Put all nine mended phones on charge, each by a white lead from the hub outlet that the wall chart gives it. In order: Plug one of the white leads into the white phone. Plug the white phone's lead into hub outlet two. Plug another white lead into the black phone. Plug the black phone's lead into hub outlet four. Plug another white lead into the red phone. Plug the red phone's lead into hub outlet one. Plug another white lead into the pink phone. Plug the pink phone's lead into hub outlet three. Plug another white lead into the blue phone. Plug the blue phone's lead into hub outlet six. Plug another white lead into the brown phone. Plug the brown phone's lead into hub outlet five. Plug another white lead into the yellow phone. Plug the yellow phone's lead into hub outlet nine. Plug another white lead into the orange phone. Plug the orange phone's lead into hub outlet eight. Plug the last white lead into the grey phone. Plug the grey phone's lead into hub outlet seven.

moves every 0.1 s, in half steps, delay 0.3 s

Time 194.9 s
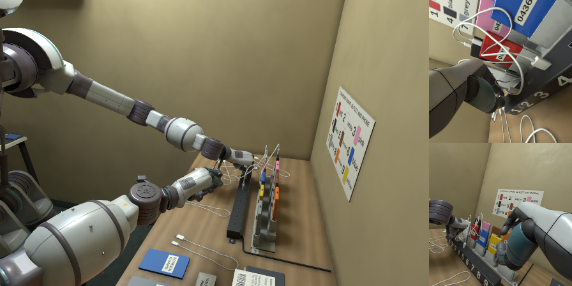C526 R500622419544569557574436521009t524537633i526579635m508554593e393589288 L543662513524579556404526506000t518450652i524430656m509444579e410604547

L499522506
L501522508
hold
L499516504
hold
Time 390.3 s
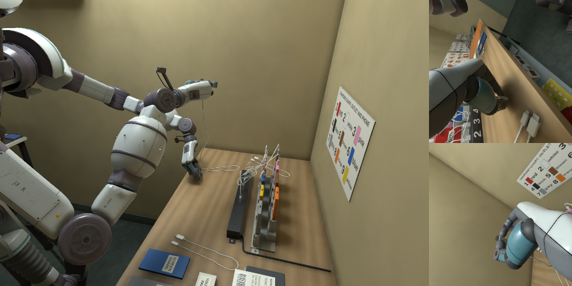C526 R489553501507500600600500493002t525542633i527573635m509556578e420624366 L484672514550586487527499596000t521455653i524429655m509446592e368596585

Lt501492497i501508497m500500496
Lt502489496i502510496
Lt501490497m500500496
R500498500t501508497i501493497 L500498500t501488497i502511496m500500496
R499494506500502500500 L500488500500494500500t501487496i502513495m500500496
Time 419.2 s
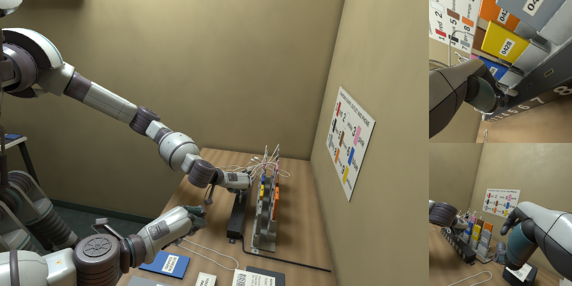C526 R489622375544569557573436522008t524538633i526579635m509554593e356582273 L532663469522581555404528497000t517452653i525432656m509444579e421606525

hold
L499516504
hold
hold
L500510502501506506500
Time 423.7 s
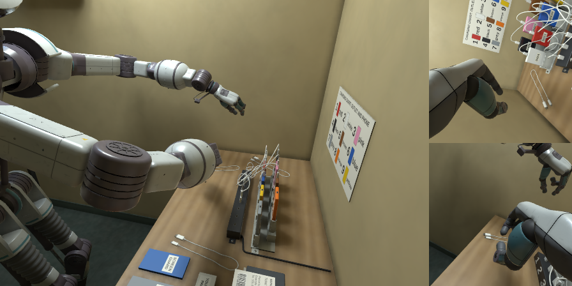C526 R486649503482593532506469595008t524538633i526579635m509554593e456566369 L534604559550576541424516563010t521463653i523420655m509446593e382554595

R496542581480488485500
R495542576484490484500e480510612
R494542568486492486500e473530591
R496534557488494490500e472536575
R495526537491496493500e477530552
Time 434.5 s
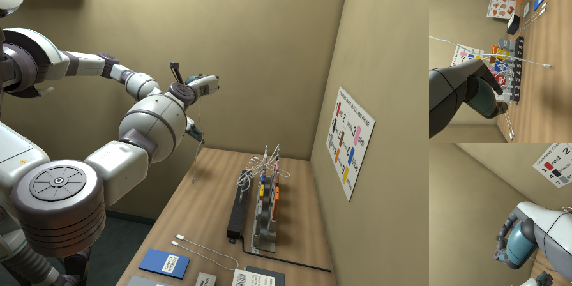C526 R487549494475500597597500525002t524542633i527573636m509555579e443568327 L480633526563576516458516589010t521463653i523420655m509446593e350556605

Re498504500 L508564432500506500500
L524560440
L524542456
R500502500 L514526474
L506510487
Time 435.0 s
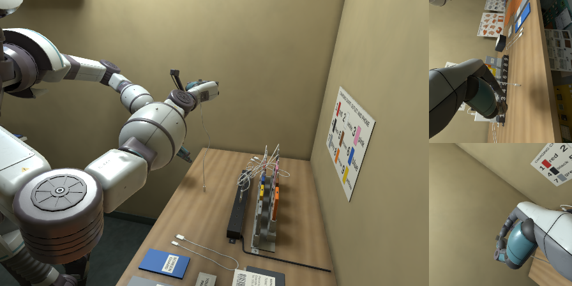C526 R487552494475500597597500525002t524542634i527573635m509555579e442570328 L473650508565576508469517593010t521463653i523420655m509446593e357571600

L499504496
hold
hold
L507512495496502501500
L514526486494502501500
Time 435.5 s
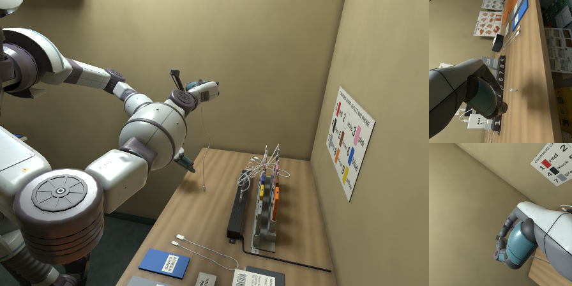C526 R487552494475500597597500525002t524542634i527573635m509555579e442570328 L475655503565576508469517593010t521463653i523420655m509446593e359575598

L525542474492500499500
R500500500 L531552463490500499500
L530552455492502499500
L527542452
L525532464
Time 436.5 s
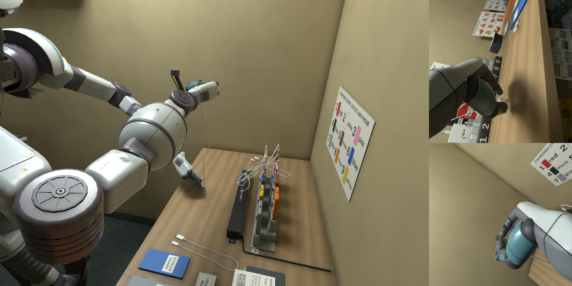C526 R487552494475500597597500525002t524542634i527573635m509555579e442570328 L487671489565576501470524592010t521463653i523420655m509446593e371592586

hold
hold
hold
L496500499499502492500t500497500i501504500
L494500499498504486500t500496500i501506500
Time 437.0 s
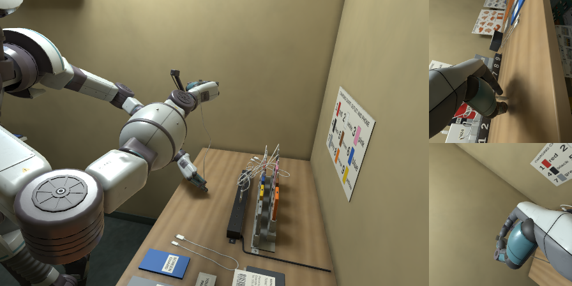C526 R487552494475500597597500525002t524542634i527573635m509555579e442570328 L491673489565576501470524592010t521463653i523420655m509446593e373592585

L494500499501504490500t500496500i501506500
L498498500t500496500i500506500
L500500500500500498500t500496500i501506500
Lt500496500i501506500
Lt500496500i501506500
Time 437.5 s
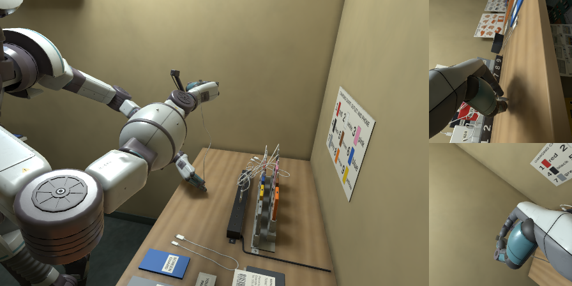C526 R487552494475500597597500525002t524542634i527573635m509555579e442570328 L490672489570572499474526593003t521459653i524426655m509446593e369596585

Lt500501500i500503500
Lt500497499i500505498m500500499
Lt500492497i501509496m500501496
Lt501487496i501508496
Li501506497m500500496
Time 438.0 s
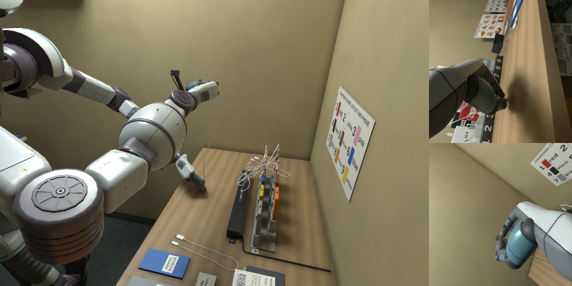C526 R487552494475500597597500525002t524542634i527573635m509555579e442570328 L490672489570571499474526593000t521457653i525433656m509446593e368597584

Lt502488497i501505498m500500496
Li501505498m500500496
Li501505498m500500496
Lt501490497i500501499
Lt500496499m500500501
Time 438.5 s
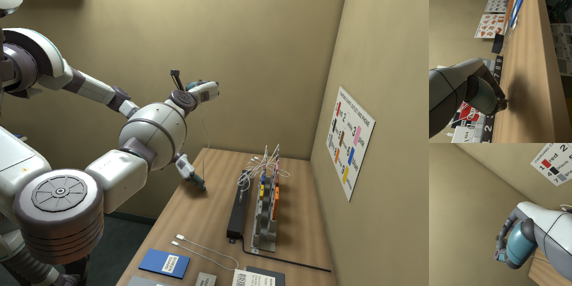C526 R487552494475500597597500525002t524542634i527573635m509555579e442570328 L490672489570571499474526593000t521458653i525436655m509446587e368597584

Lt500501500i500499500
Lm500500502
Li500498501m500500501
Lt500500499
Lt500501499i499495501
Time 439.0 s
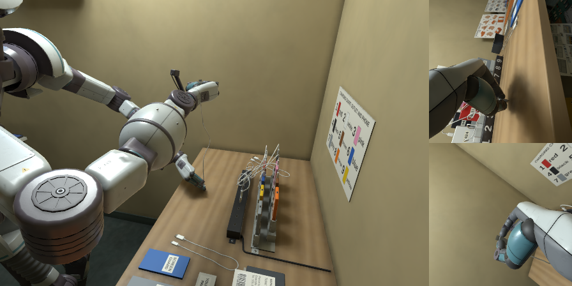C526 R487552494475500597597500525002t524542634i527573635m509555579e442570328 L490672489570571499474526593000t521460654i525437655m509446586e368597584

Lt500505500i498491501m500500502
Lt500509500i497481501m500500504
Lt501508500i498481500m500500505
Lt501504500i499487499
Lt500499500i500499499m500499502
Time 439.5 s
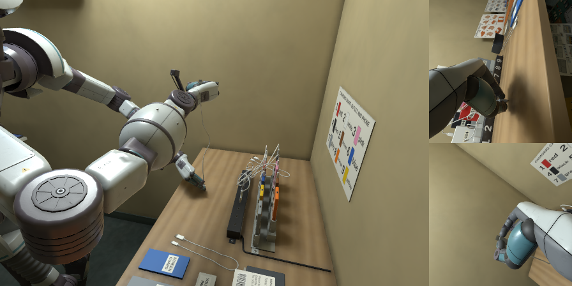C526 R487552494475500597597500525002t524542634i527573635m509555579e442570328 L490672489570571499474526593003t521464653i525433656m509446588e368597584

Lt500497500
Lt500497500m500500501
Lt500497500
L502500502t500497500
L506500501t500497500
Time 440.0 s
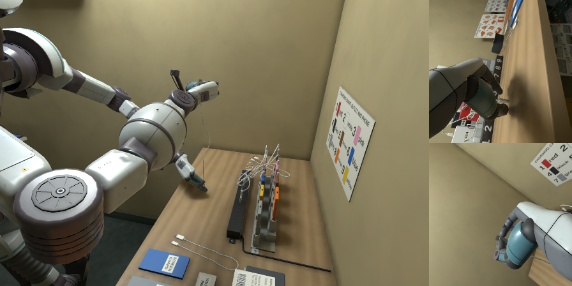C526 R487552494475500597597500525002t524542634i527573635m509555579e442570328 L490672489570571499474526593014t521467653i523420655m509445592e368597584

L506500501
hold
hold
L496500503501500496500i500503500
L495500507501498492500t500496500i501506500
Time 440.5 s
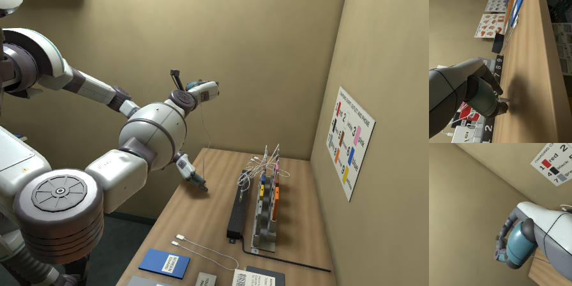C526 R487552494475500597597500525002t524542634i527573635m509555579e442570328 L491672489570571499474526593010t522463653i523420655m509446593e369596584

Li501507500
Lt500495500i501507500
L502500500t500496500i501506500
Lt500496500i501507500
Lt500496500i501506500
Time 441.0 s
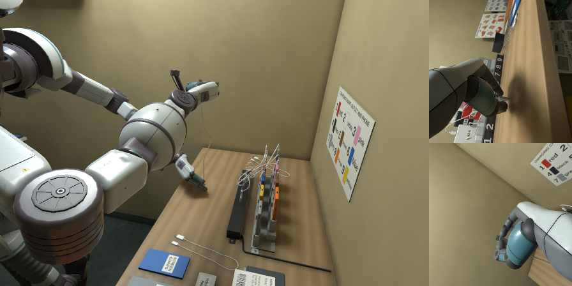C526 R487552494475500597597500525002t524542634i527573635m509555579e442570328 L490672490573569500474527593003t522460653i524426655m509446593e365600584

Lt499495500
Lt500497499i501505498
Lt500493497i501509497m500500497
Lt501490496i501512496m500501496
Lm500501496
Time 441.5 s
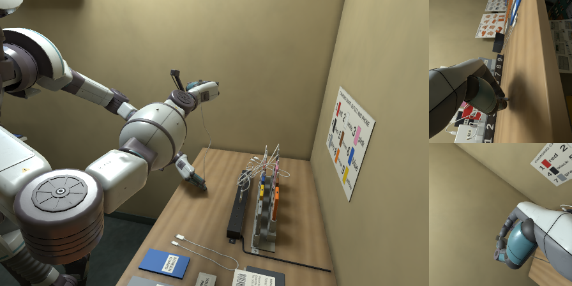C526 R487552494475500597597500525002t524542634i527573635m509555579e442570328 L490672490573569500474527593000t521456654i525432656m509446593e365600583

L500498500t501487496i502513495m500500496
R504494497500506500500t501508496 L500486500500496500500t502486496i503514495m500500496
R509484491500514500500 L500470498500490502500m500500496
R514470484500526500500e491536505 L499444496499480504500i502514495m500500496
R521458475500538500500e490540512 L503420490497472507500m500500496
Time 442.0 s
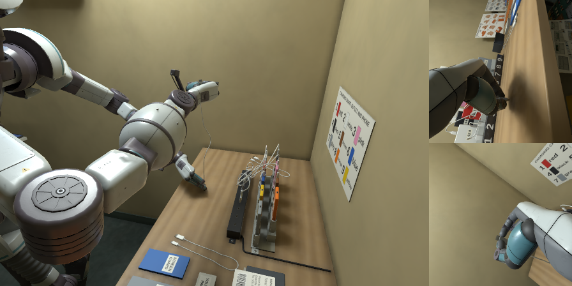C526 R487552494476500597597500524002t524542634i527573635m509555579e441571328 L491672490573569501474527593000t521456653i525434655m509446587e365600584

R529450461500542500500 L506410473497466508500e505526481
R537442450502542500500 L512408456497462508500m500499497e526540460
R546448439500538500500 L518422429497462508500e548562430
R550446428500532500500 L527432409499462506500e571574403
R555450419500528500500 L529442395499464506500m500499498
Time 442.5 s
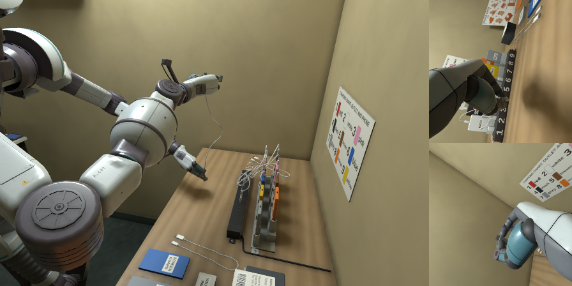C526 R494542487505501600600500495002t524542633i527573635m509555579e440578329 L491653487567573515452527583000t521455653i525434655m509446581e365606580

R555450417502526500500 L530446387499464508500
R553448418502524500500e494468471 L532444384499464506500
R553450420500524500500e493462469 L534448384499464506500
R557456421500522500500e494468475 L543454391499466506500
R562466424500522500500e493476481 L554460399499468506500
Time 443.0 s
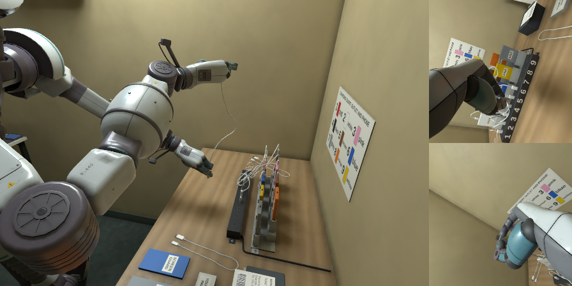C526 R510528466532500595595500468002t524542633i527573635m509555579e438572322 L498637462552579533425524561000t521455653i525434655m509445578e387624547

R571480429500522500500e496484486 L570474411499470506500
R575484434500520500500 L587480419499472506500
R580498438498518500500 L599492427499474506500e577458374
R580498440500518500500 L604494436501476504500e570446385
R573502449500514500500 L597500458500480502500e555446407
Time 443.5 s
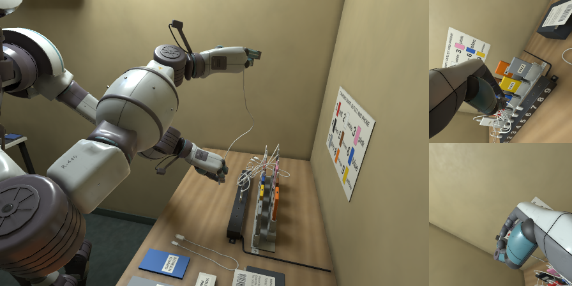C526 R528518445551500586586500449002t524542633i527573635m509555579e437565317 L513627437535583544408520535000t521455653i525434655m509445578e411623507

R561504463500512500500 L586508477498486500500e549442444
R545506479 L570514506498492498500e541448490
R533506493500504500500 L555514530498496498500e526468512
R526508500 L541516547
R521506503 L530508550
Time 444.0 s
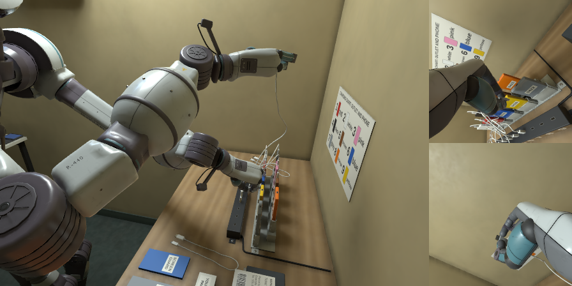C526 R548519431561500579579500439002t524542633i527573635m509555579e437564318 L537628425521584550402515516000t521455653i525434655m509445578e426608487

R516504502 L521498547
R512506500 L512496539
R508504499500502500500 L506498527
R506502499 L505498518
L503498508
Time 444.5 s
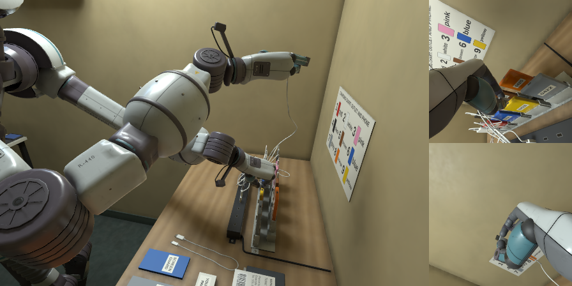C526 R555521431562500579579500438002t524542633i527573635m509555579e439566320 L546630437521585549402516515000t521455653i525434655m509445578e427607494

L500500502t503486496
hold
hold
hold
L502504500500498500500
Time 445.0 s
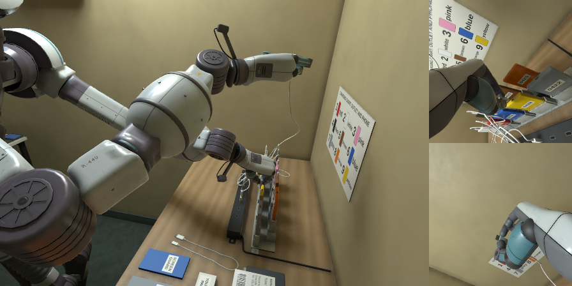C526 R556521431563500578578500437002t524542633i527573635m509555579e439566321 L547630440521585549402516516000t522455653i525434655m509445578e427607495

L504510497498496502500
L504512497
L504510497498498502500
L504508501496498501500
L505504505496498501500
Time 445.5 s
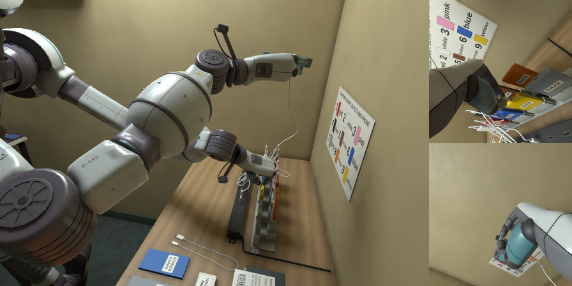C526 R556521431563500578578500437002t524542633i527573635m509555579e439566321 L547631440520585549402515514000t522455653i525434655m509445578e427607494

L505506509
L505504507
L503504506
L503504504
hold
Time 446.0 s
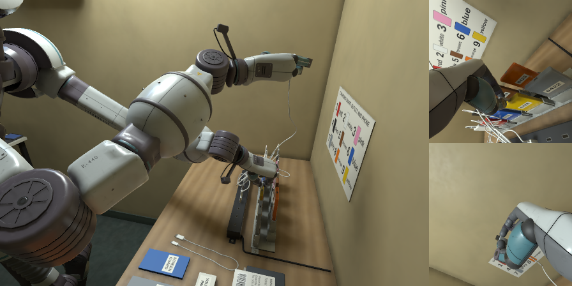C526 R556521431563500578578500437002t524542633i527573635m509555579e439566321 L548633441518586547402514512000t522455653i525434655m509445578e427607494

L500502502504500499500
L497504496516500496500
L497506490525500492500
L496508486527500492500
L496510488523500493500
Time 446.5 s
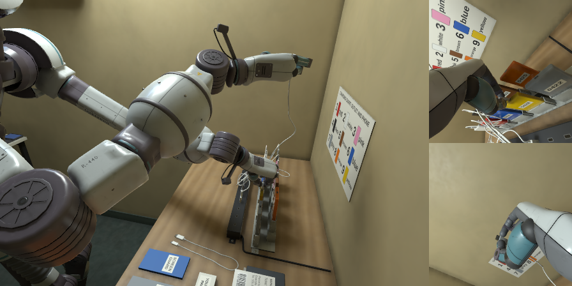C526 R556521431563500578578500437002t524542633i527573635m509555579e439566321 L549634442519584551402515513000t522455653i525434655m509445578e428606493

L497508492514500496500e505494493
hold
hold
hold
hold
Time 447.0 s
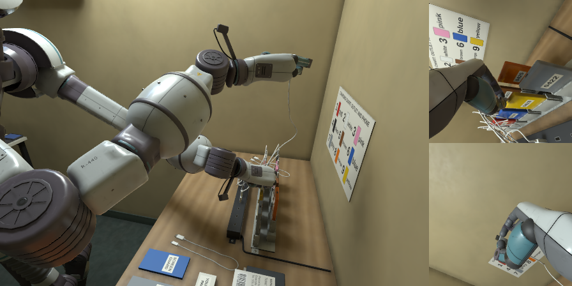C526 R556521431563500578578500437002t524542633i527573635m509555579e439566321 L548634440523573564403518515000t521455653i525433655m509445578e429605490

hold
hold
hold
hold
L498504500500504502500t505486495
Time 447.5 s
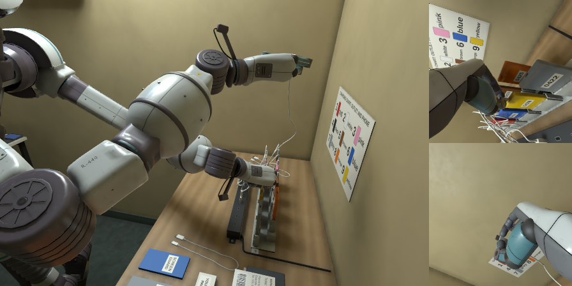C526 R556521431563500578578500437002t524542633i527573635m509555579e439566321 L548634440523573564403518515000t521455653i525433655m509445578e429605490

L496504501501506504500t505485495i503516494
hold
L496506499
L495508497500500500500
L497508496500500498500
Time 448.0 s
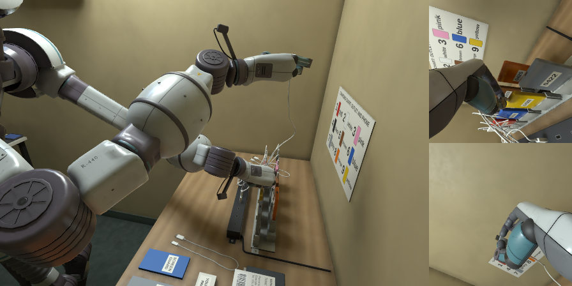C526 R556521431563500578578500437002t524542633i527573635m509555579e439566321 L548634440524573564403516518000t522455653i525433655m509445578e429605491

L500510498
L500510502
hold
hold
hold
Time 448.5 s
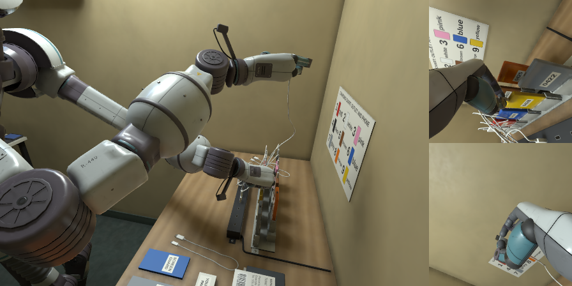C526 R555521431563500578578500437002t524542633i527573635m509555579e439566321 L547634440525573564403518518000t522454653i525433655m509445578e428606491

hold
L500514500500498502500t504481493i503521492
L500518500501498504500i503522491
L500520500t505481493
L498522502498498500500i504523491
L498522500
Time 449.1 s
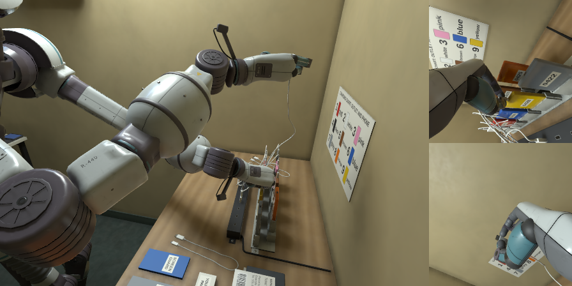C526 R555521431563500578578500437002t524542633i527573635m509555579e439566321 L548635440524572565403517517000t521454652i524433656m509445578e428605490

L498522500
Lt504484494i498523490
L498516502
L499516506
L501514510
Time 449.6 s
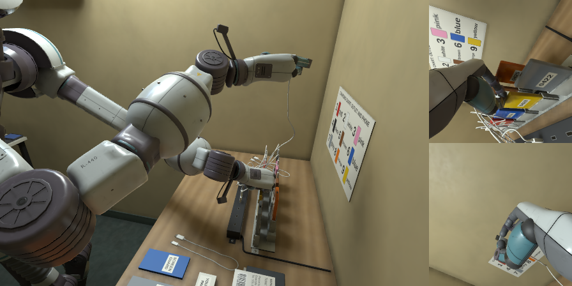C526 R555521431563500578578500437002t524542633i527573635m509555579e439566321 L547637440524573564403518516000t519451651i532433656m509445578e428606490

hold
L499512506
hold
hold
hold
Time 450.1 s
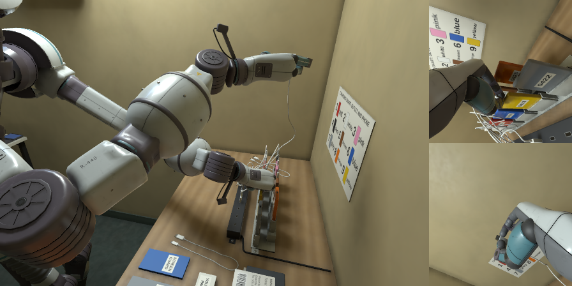C526 R555521431563500578578500437002t524542633i527573635m509555579e439566321 L547637439524573564403518516000t515450650i525433656m509445578e428606490

hold
hold
hold
hold
hold
